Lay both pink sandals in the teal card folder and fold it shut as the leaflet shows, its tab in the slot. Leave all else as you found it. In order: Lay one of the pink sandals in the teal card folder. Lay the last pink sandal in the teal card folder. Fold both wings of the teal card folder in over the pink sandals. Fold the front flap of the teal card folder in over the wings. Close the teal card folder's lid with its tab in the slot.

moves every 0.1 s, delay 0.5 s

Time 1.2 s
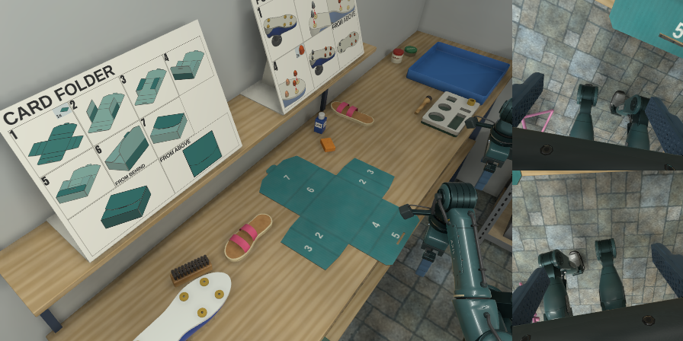C545 R658705450500600500549500587110e708684494 L603715389500600500549500587110e607692320

hold
R500498500 L500498500
R500492500e500492500 L500492500e500492500
R500485500e500484500 L500485500e500484500
R500479500e500479500 L500478500e500479500
R500474500e499477499 L500474500e500476502
R500477500e499480499 L500478500e500479502
R500484500e500485500 L500485500e500485500
R500486500e500486500 L500486500e500486500
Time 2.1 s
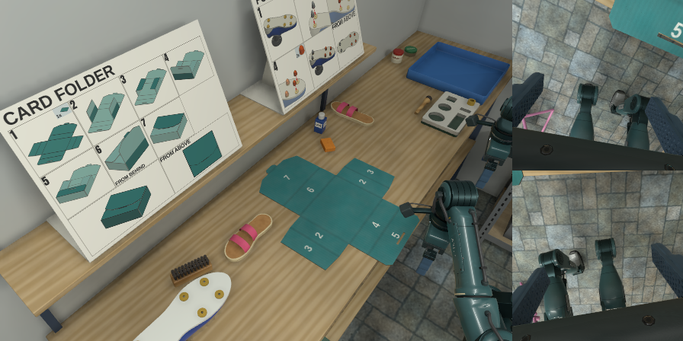C545 R658703450500600500549500587110e708682494 L603712389500600500549500587110e607691320

R500487500e500486500 L500486500e500486500
R500486500e500485500 L500486500e500486500
R500484500e500484500 L500484500e500485500
R500484500e500484500 L500484500e500484500
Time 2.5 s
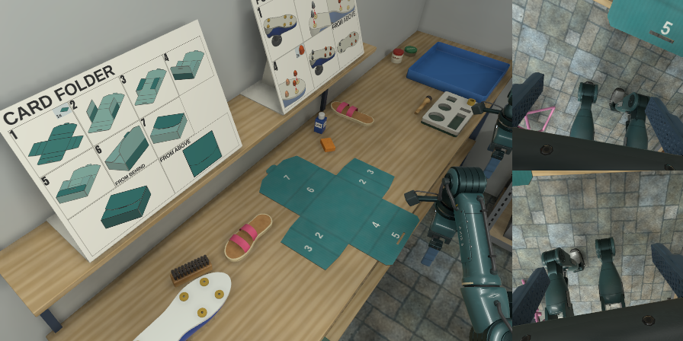C545 R658694450500600500549500587110e708673493 L603703388499600500549500587110e607681320

R500484500e500484500 L500484500e500484500
R500485500e500484500 L500485500e500484500
R500485500e500484500 L500485500e500484500
R500488500e501486501 L500488500e500486499
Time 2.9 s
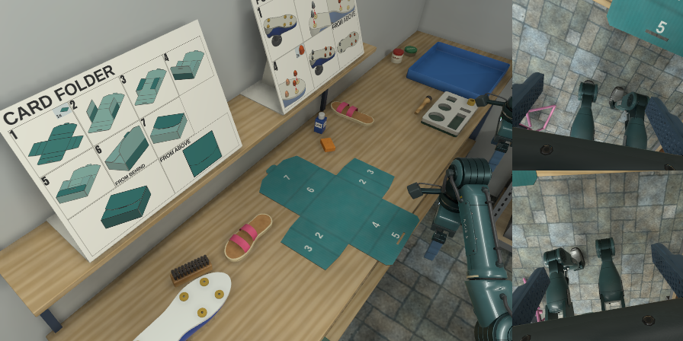C545 R658687450500600500549500587110e708667494 L603696388500600500549500587110e607675320

Re501491501 Le500491498
hold
R500500500
L500499500
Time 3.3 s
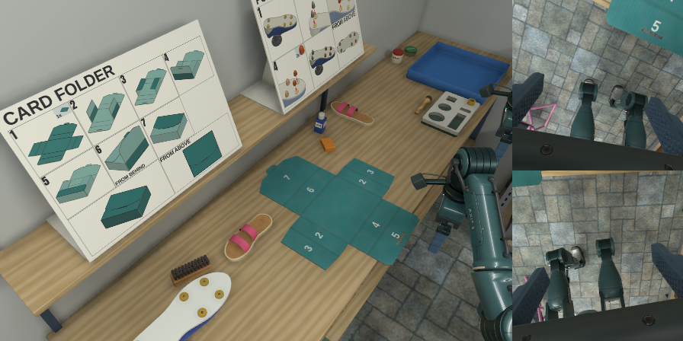C545 R658679450500600500549500587110e708659494 L603689389500600500549500587110e607668320

hold
hold
B506503502
B516508506
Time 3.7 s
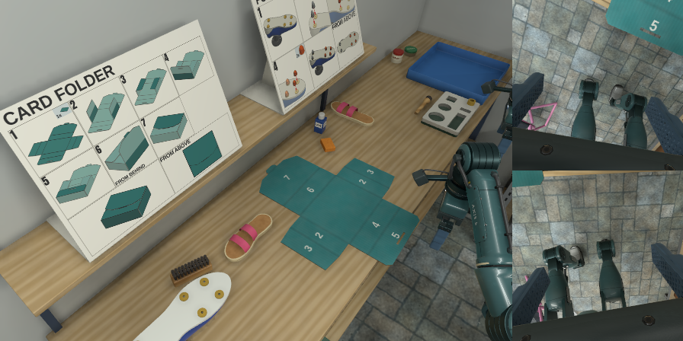C545 R658678450500600500549500587110e708655494 L603687389500600500549500587110e607664320

B528513511
B538518514
B545522517
B551525519
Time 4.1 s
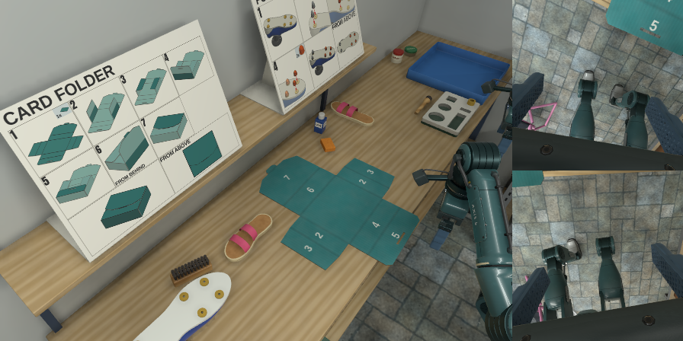C545 R658677450500600500549500587110e708655494 L603687388499600500549500587110e607664320

B555527521
B557528522
B555527521
B552526520
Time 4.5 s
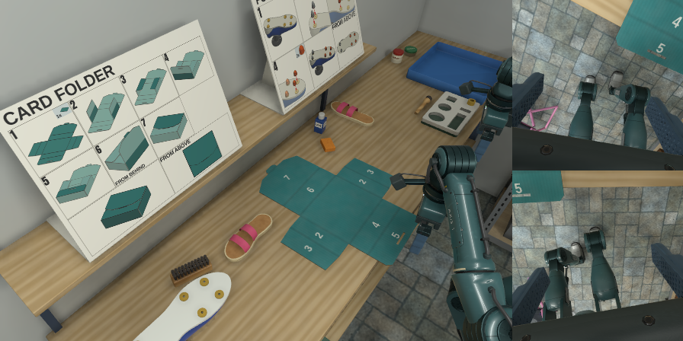C545 R644677448500600500547500588110e693655494 L591687386499600500547500588110e596664317

B547523518
B539519515
B529514511
B518509507
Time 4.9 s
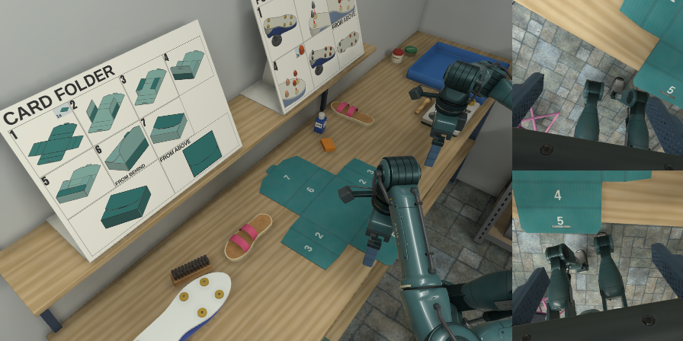C545 R608677444500600500540500591110e658655493 L559687377500600500540500592110e573664311

B508504503
hold
hold
hold
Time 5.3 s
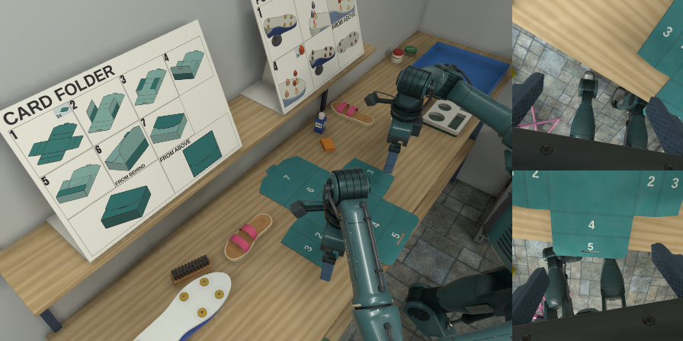C545 R584677439500600500536500593110e628655490 L539687371500600500536500593110e553664303

hold
hold
R500500499499500500500
R500501496497501500500
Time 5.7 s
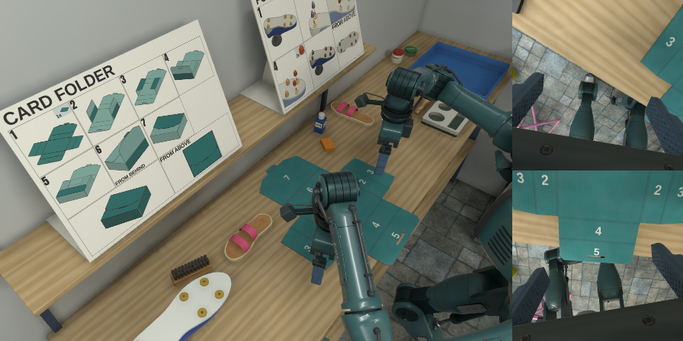C545 R578677438500600500535500594110e621655489 L534687369500600500535500594110e548664301

R501503491494502500500
R501504486491503500500
R501504481488505499500
R502504476485507498500
R503502471481508497500
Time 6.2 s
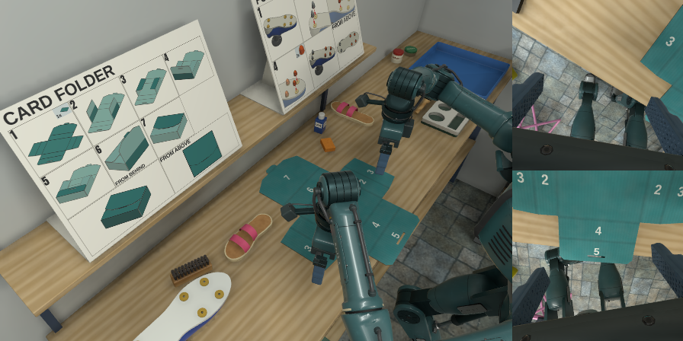C545 R578677437500600500535500594110e621655489 L534687369499600500535500594110e549664302

R505499468478509496500
R505495465475511494500
R506490463473513492500
R506484463470515489500e508526501
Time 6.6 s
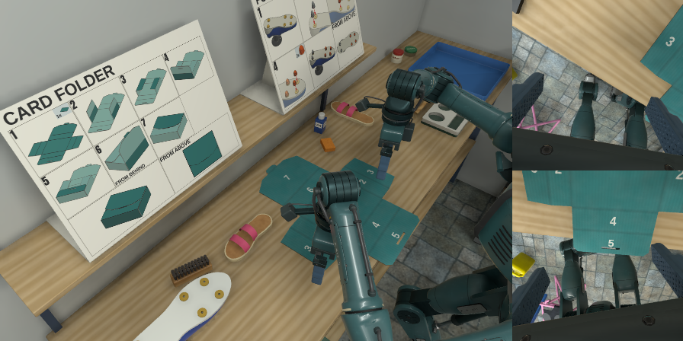C545 R578678433500599489538510592110e622658490 L534687369499600500535500594110e549664302

R506477466468516485500e509529500
R504470470466517482500e512529500
R502463475464518479500
R500457482462518475500
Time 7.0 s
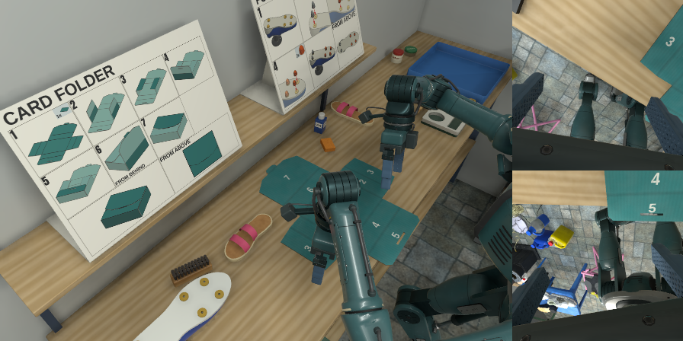C545 R580679420501592460551534579110e623665490 L534687369500600500535500594110e549664302

R496453493461517471500e519528499
R491451504460516468500e520529498
R486452516459514466500e523527498
R482454528457513464500e525526497
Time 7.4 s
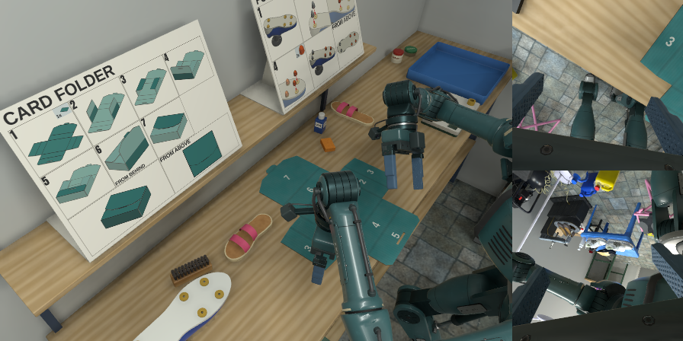C545 R582669403501559419577551538110e627677491 L534687369500600500535500594110e549664302

R477461540455511462500e527525496
R474471551454509461500e529523495
R472481559454508461500e530521495
R473493565453507462500
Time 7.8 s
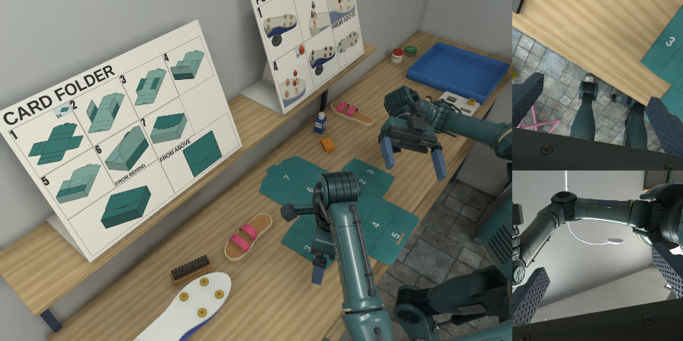C545 R581652398492512401596527496110e635688491 L534687369500600500535500594110e549664301

R474507569452507464500
R477521570452507466500
R481533569452507468500
R487543566453507469500e531508494
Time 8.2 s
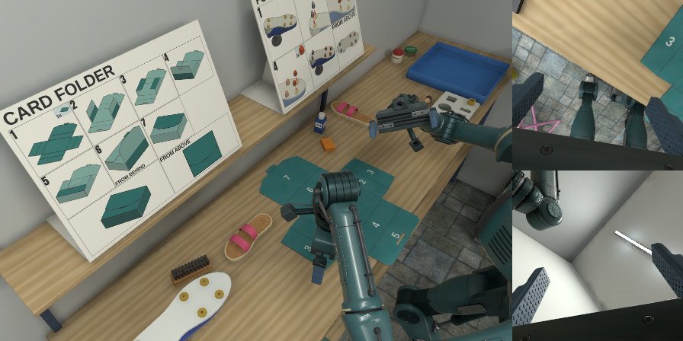C545 R572633412466461415591463481110e647698490 L534687369500600500535500594110e549664302

R494551560454508471500e531503495
R501557554456510474500e529502495
R508561547458512476500e527501494
R515563540460513477500e526499495
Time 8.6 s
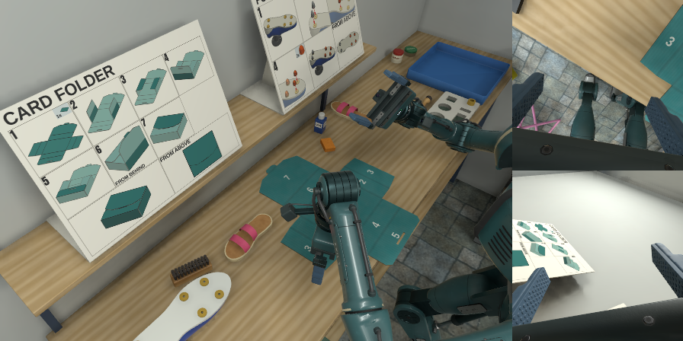C545 R560634445425444463549417525110e661705487 L534687369500600500535500594110e549664302

R521562532463514478500e524497495
R525560525466515479500e522496496
R529555519470515481500e520495496
R531550514474515483500e518495497
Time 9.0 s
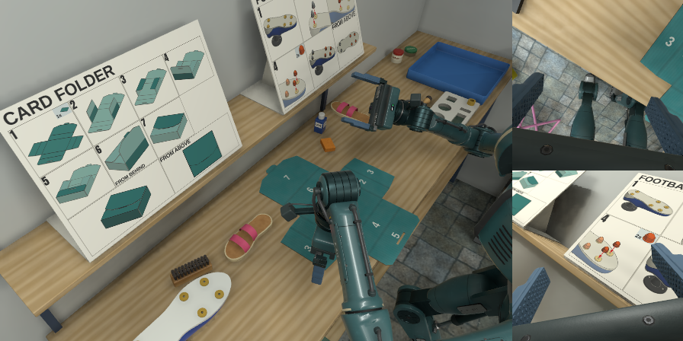C545 R558656472404472505522438575110e674707485 L534687369499600500535500594110e549664302

R532544509477514484500e516494498
R531539506480514485500e514493499
R530533503483513487500e512493499
R528528502486511489500e510494498
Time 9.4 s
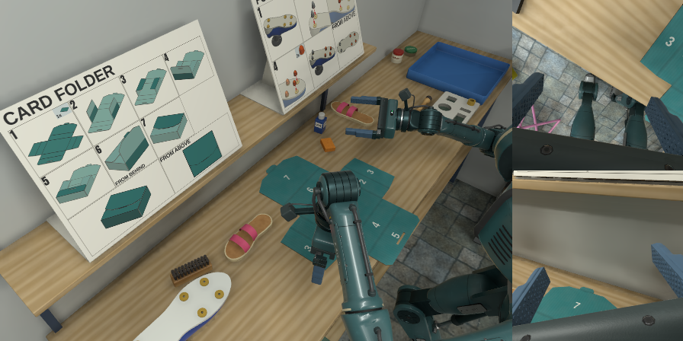C545 R565680485404509528525475594110e686706483 L534687369500600500535500594110e549664302

R524522501489510490500e508495500
R520517500491508492500e505495500
R515512499494506494500e504496500
R510508499496504496500e502497501
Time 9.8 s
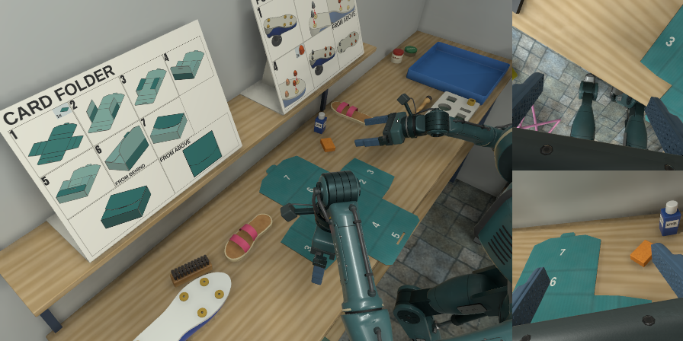C545 R580703491421548538545505589110e693703481 L534687369500600500535500594110e549664302

R505504500e501498500
Re500499500
R500500500500500499500
hold
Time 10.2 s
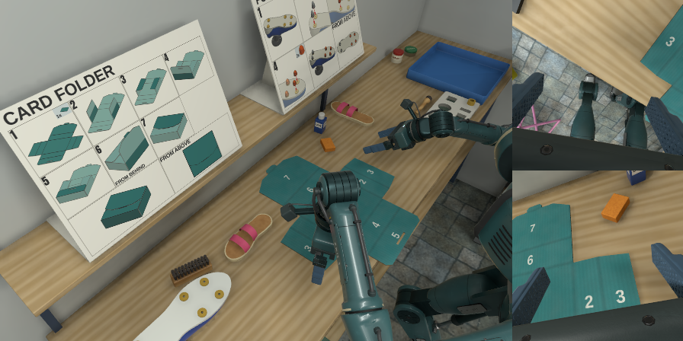C545 R590712492434564539559512580110e697701481 L534687369500600500535500594110e549664302

hold
R500502512499500499480 L492508509502502504488e500496499
R501504526499500497500 L483517520504504508500e500491499
R502506537498500494500e499491507 L475524528506505511500e499493504
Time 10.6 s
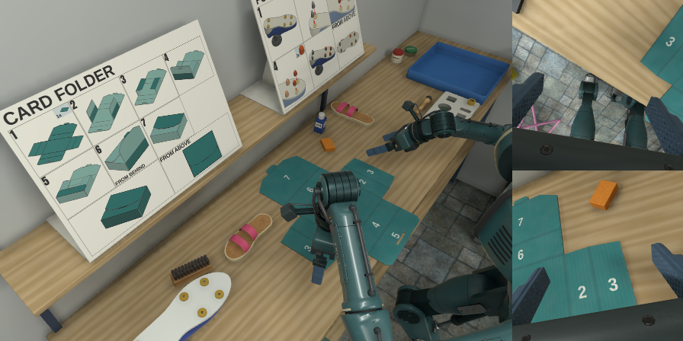C545 R594715491439569538563514576110e699701480 L534687369499600500535500594110e549664302

R502507544498500493500e496490511 L472528532507506513500e498504508
R502507547498500493500e495487513 L470529534508506513500
R503507547498500493500 L470528535508507514500
R503508547497500493500 L470529535508507514500e500521516
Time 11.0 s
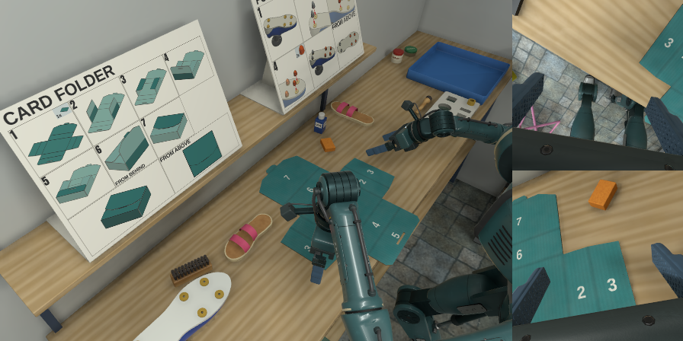C545 R594715493440570538563513576110e698700481 L533688370497600501536500593109e549663302

R502507547497500493500 L469529535508506514500
R502508546498500493500 L469529535509506515500
R502508545498500493500 L471528534509507515500
R502506543498500494500 L475525530507506513500
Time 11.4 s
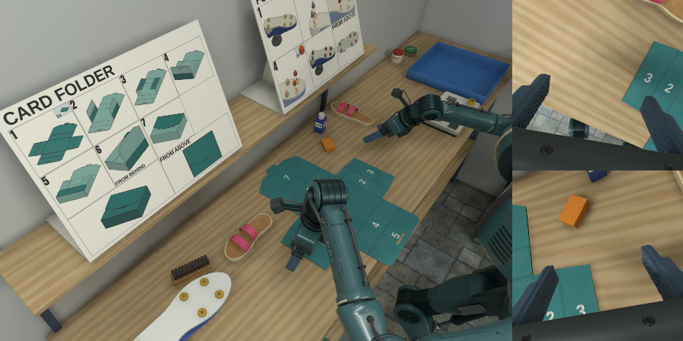C545 R595718512447577536564509576090e697695485 L521700383481597512544498590098e548664305

R502505540498500495500 L478521526506505511500
R502505538498500495500 L483517521505504509500
R502505539499500495500 L487513516504503506500
R501505532499500495500 L491508510503502504500
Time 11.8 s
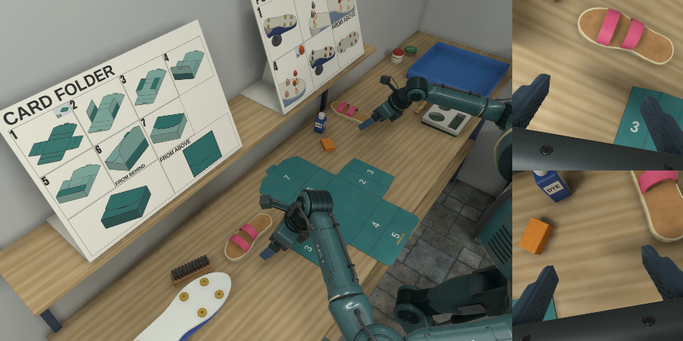C545 R596721532455583532565506576090e692686492 L508712399463589525553498585098e548673312

R499503522499500496500
R499501512
R500501505500500499500 L500500500
hold
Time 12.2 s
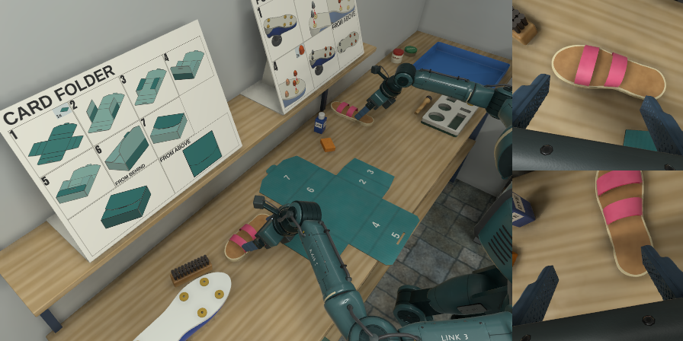C545 R597724551463588529566503576090e683679497 L498721410451579536560500580098e550679319

hold
hold
R497511504501499500500 L493510505
R494523509501498500500 L486519511
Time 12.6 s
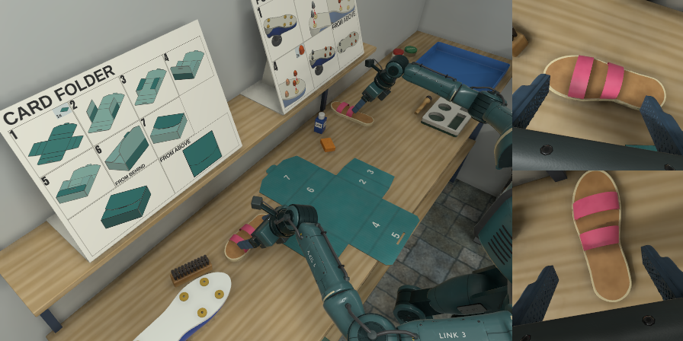C545 R598725561467591527566501576090e673683498 L496723413449577539561500579098e550681320

R491528510500498500500 L485522513
R491524508500498501460 L486519511500500501460
R493520506501499500460 L488517508500500501460
R494517506501500500460 L491515507500500500460
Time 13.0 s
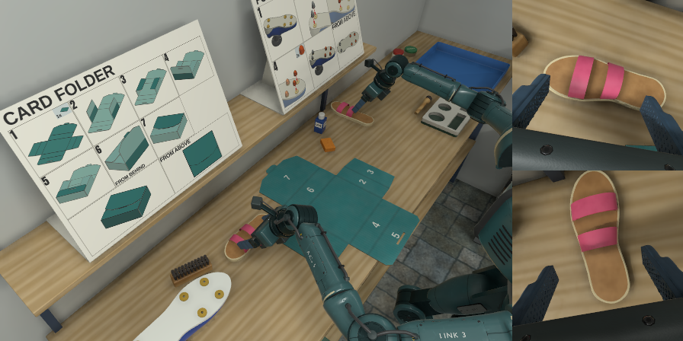C545 R598725561468591527566500576090e672683498 L496723413449577539561500579098e550681320

R496510503500500500460 L495508504500500500465
R499503501500500500467 L498502501
hold
hold
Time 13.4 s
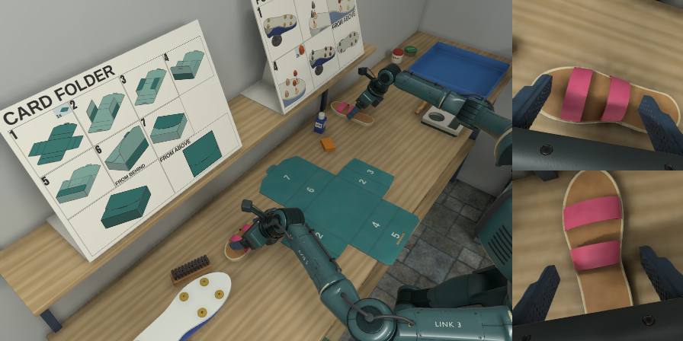C545 R595737566467590527563500578082e665688497 L489733418449577539561500579089e552684329

hold
hold
hold
R501499500
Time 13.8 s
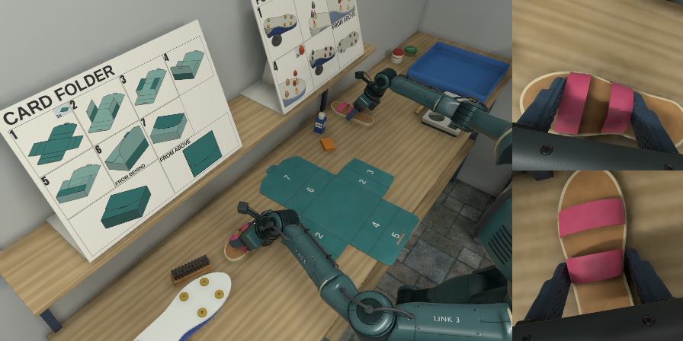C545 R593741567467590527563500578059e661690496 L487736419449577539561500579067e553685333

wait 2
R500500501
hold
R501497499 L500497500
R504486496 L500484500e496490497
R508473494 L501470500e493484495
R509463493 L503461499
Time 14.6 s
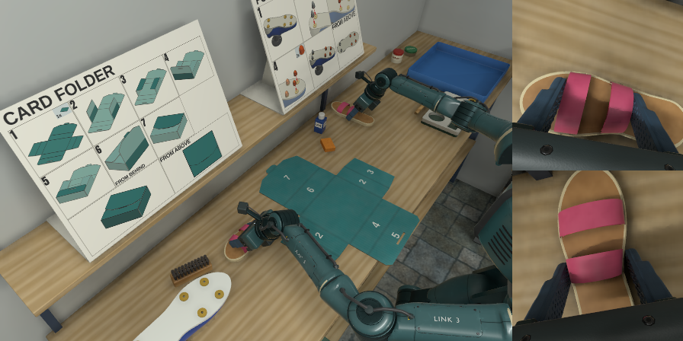C545 R593741567467590527563500578059e662690496 L487736419449577539561500579067e553685333

R507460493 L507460495
R502461491500498500500 L519467487
R497467486500495500500 L532477478
R490480475500489500500 L539485473e497497459
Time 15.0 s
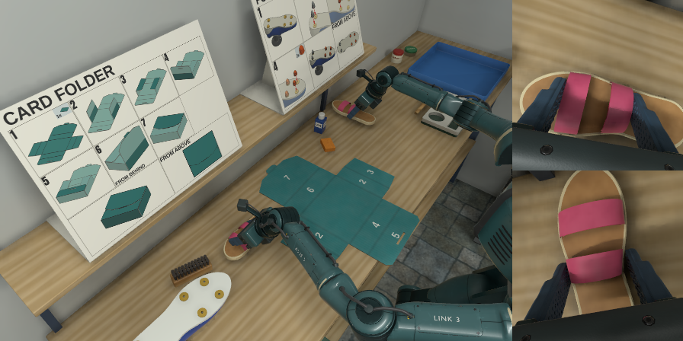C545 R595737566467590527563500578059e664689496 L487731419449576539561500579067e552683333

R485493464500484500500 L541489471e500498459
R484500458500482500500 L542493471e502499463
R484500457499482500500 L543494471e504500466
R484500458499482500500 L542496471e505499469
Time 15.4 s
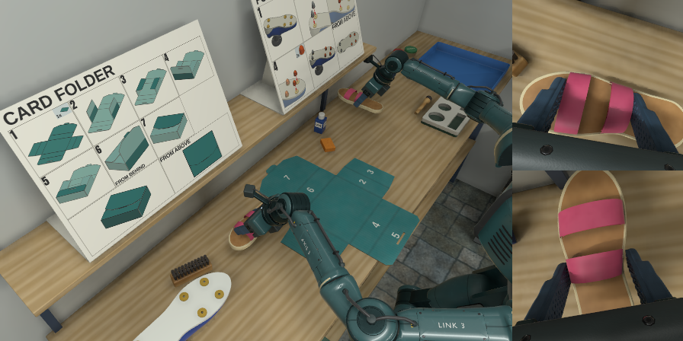C545 R596720562466590527561499579059e670683498 L493716415449576539561500579067e549677326

R483500458500482500500 L539496473
R483501457500482500500 L532498479
R484501458500482500500 L522498485
R484501458499482500500 L511500492
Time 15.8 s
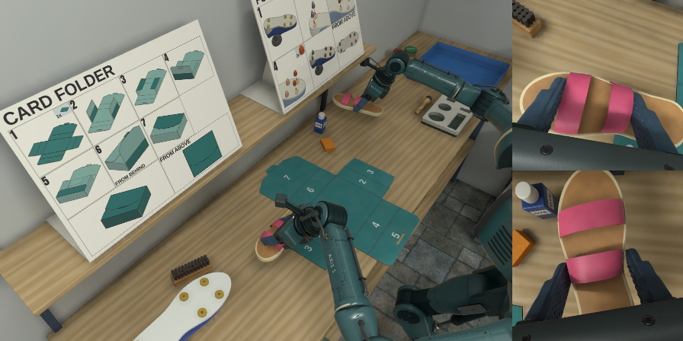C545 R591717549462590520544499590059e674681498 L509712404449576539561500579067e549676308

R484501458499482500500
R484503458500483501500 L501501500
R484504458500483501500
R485504458500482500500
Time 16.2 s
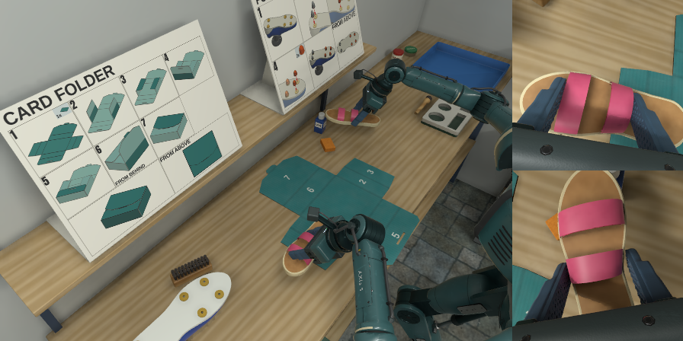C545 R583717528458591507515499599059e674683498 L526709392449576539561500579067e552676296

R485504458500482500500
R485505458500482500500
R484506458500482500500
R484506458500482500500
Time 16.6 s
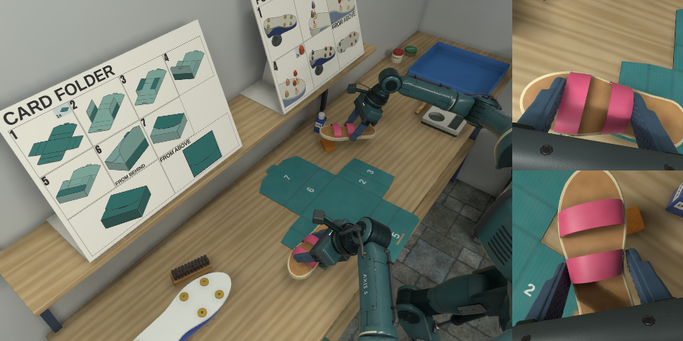C545 R575718509458591496488499599059e670687497 L528710391449577539561500579067e552676294

R485505458500482500500
R486505458500482501500
R486506459500482501500
R486506460499483500500
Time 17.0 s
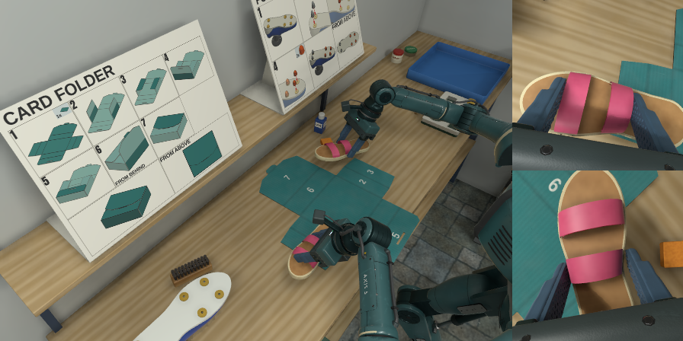C545 R569720493460591486465499594059e663692495 L528710391449577539561500579067e552676294

R487504463499485500500
R490503471500488500500
R493502481500492500500 L500499500
R497501491500496500500
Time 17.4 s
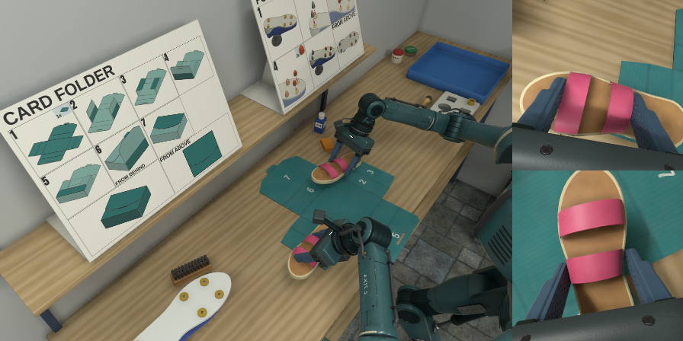C545 R563723474466591476440499580059e652697492 L528710391449577539561500579067e552676294

R499500497
hold
R500500500
R500502500
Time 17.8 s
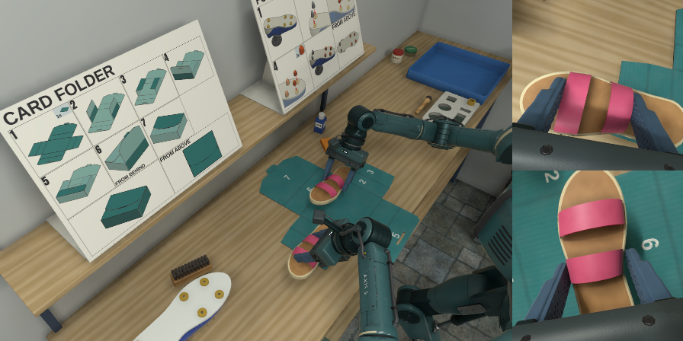C545 R557726457473591468423500563059e642700487 L528710391449577539561500579067e552676294

R499511499
R498521497500499500500
R498525497
R499523498
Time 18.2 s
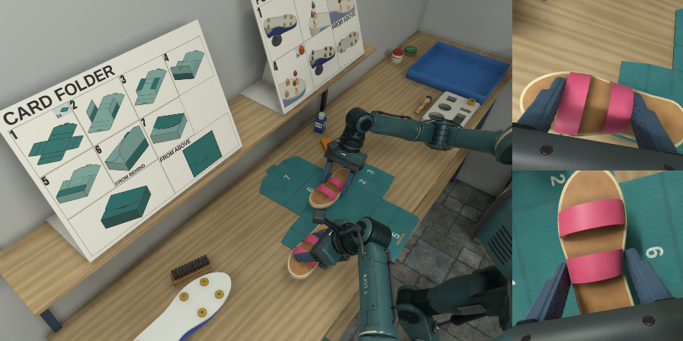C545 R556726456474591467421500562059e640701486 L528710391449577539561500579067e552676294

R500519499
R500516500500500501514
R500510501500500500512
hold
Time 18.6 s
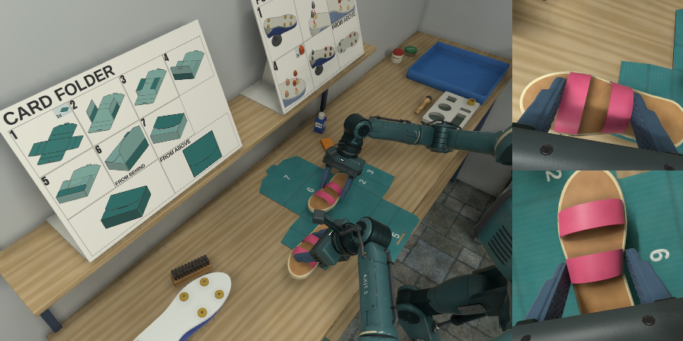C545 R556732455474591467421500561059e641702485 L528710391449577539561500579067e552676294

hold
hold
hold
R502485502
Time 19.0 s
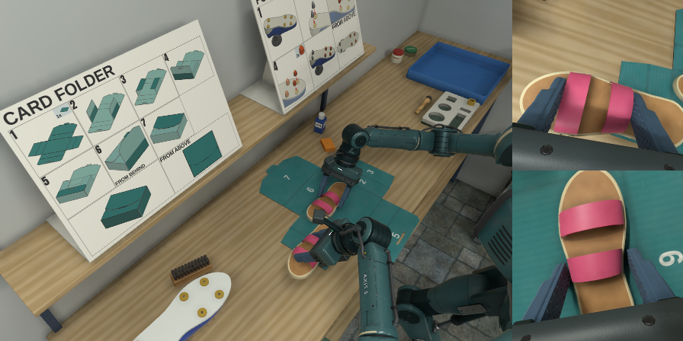C545 R555740455474591467421499561067e642705483 L528710391449577539561500579067e552676294

R504470504500501500539
R508465507500504499500
R511467508500507498500
R514476509500512496500
R516485509500516495500 L502500502
R517491509500517494500 L508502511
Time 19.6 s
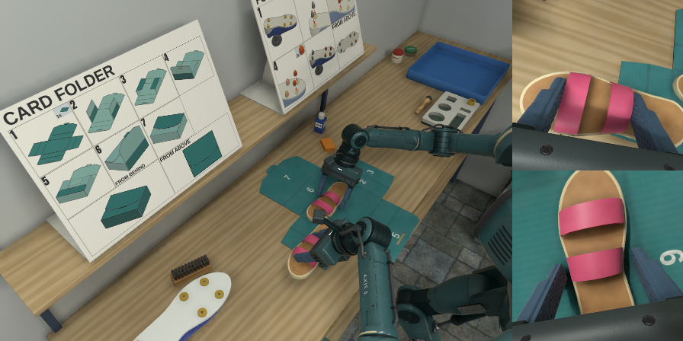C545 R556738455474591467421500561071e642705484 L528710391449577539561500579067e552676294

R517491508500517494500 L516505521
R517491508500517494500 L523507530
R518491509500517494500 L528509535
R518491509500516495500 L530509538e498508545
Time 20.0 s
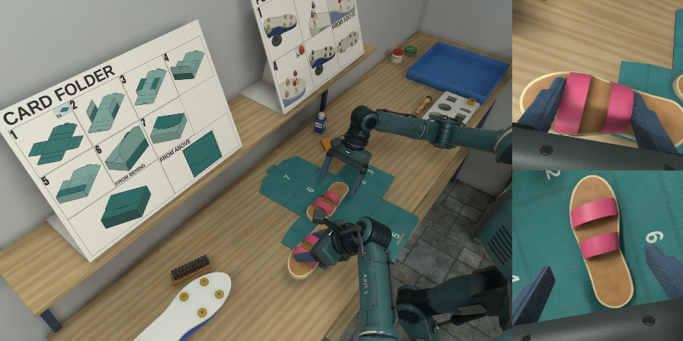C545 R559725458473591469426501567098e644700488 L528710391449577539561500579067e552676294

R517491509500516495500 L531509539e500506545
R517491508499517494500 L531508539e503506545
R518491508499517494500 L530509538
R518491508500517494500e511486508 L530509538
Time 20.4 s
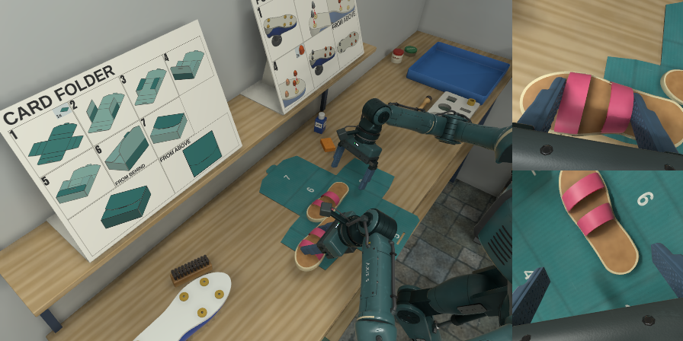C545 R568720462474594477449507586110e649698491 L534712399449577539561500579067e551679304

R517491508500517494500e511480510 L530508538
R517491508500517494500e514478511 L529508535
R518491508500517495500e514479509 L526508531
R518490508500516495500e512484506 L519505524
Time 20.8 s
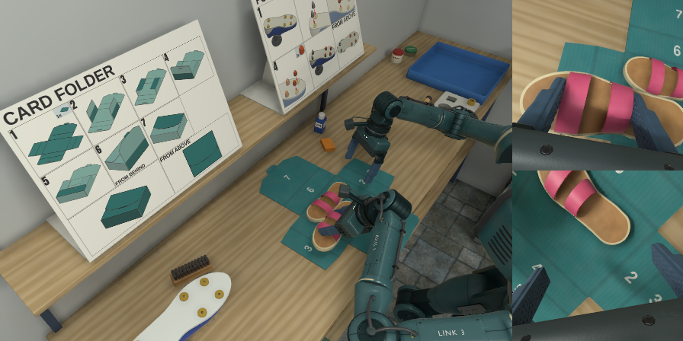C545 R574716466476596483470510595110e654695493 L546715414449577539561500579067e551682324

R518490508500516494500e510488504 L512503516
R518491508500517494500e510486504 L506501507
R518491507500517494500e512482505
R518490507500517494500e511483504 L500500500
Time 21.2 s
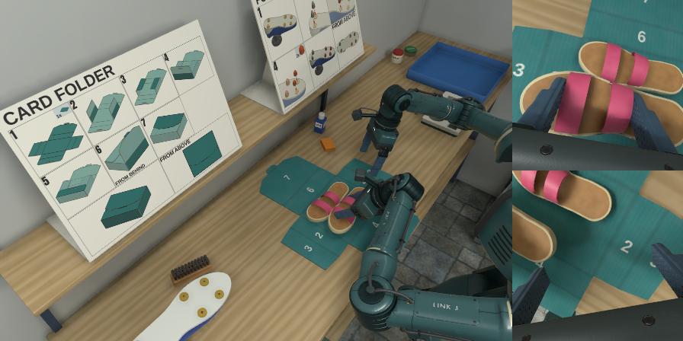C545 R583712470481598489501512599110e659687497 L561720433449577539561500579067e556685344

R518490508500517495500
R517492508500516495500 L500500500
R515492507500514495500
R511493505500511496500
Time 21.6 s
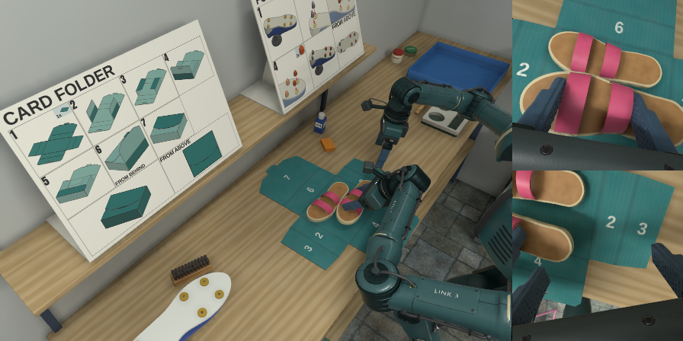C545 R591708473487599493527510596110e664680499 L567721440449577539561500579067e561686352

R508496503500507497500
hold
hold
R500500500500500500500
